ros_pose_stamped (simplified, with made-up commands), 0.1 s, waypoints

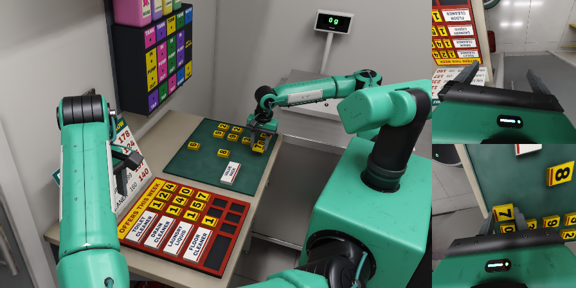R 494 -397 953, 1 0 -100, 98 19 1, 43. L 520 358 1212, 0 0 -100, 0 100 0, 110. Camera 65 701 1730, 41 -72 -56, -85 -52 5
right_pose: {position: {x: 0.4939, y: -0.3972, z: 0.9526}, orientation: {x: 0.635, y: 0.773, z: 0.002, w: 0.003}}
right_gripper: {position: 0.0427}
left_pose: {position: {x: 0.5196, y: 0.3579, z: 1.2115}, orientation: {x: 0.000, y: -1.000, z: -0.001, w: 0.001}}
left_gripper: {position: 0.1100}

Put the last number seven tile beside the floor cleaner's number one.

right_pose: {position: {x: 0.4828, y: -0.3221, z: 0.9626}, orientation: {x: 0.633, y: 0.775, z: 0.002, w: 0.002}}
right_gripper: {position: 0.0328}
left_pose: {position: {x: 0.5201, y: 0.3586, z: 1.2112}, orientation: {x: 0.000, y: -1.000, z: -0.001, w: 0.001}}
